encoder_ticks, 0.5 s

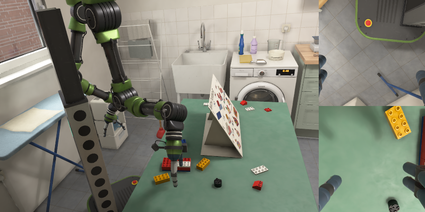R joints 77 2 101 -30 -77 -130, 119 -671 989, 0 0 -100, 60 80 0, 90, tips 0 -54 146, 12 53 147, -12 53 147. L joints 1 -29 78 0 -87 -1, 99 215 723, 4 0 -100, -100 0 -4, 126, tips 0 75 145, 12 -74 147, -12 -74 147. Torso joints 802. Base. Camera -205 -1294 1627, 37 82 -44, 88 -46 -11
2927,2075,3201,1701,1172,564,90,0,-54,146,12,53,147,-12,53,147,2056,1717,2940,2045,1056,2037,126,0,75,145,12,-74,147,-12,-74,147,802,0,0,2048

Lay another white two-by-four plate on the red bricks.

2929,2080,3193,1702,1175,563,90,0,-54,146,12,53,147,-12,53,147,2042,1716,2943,2052,1056,2049,126,0,75,145,12,-74,147,-12,-74,147,802,1,2,2048
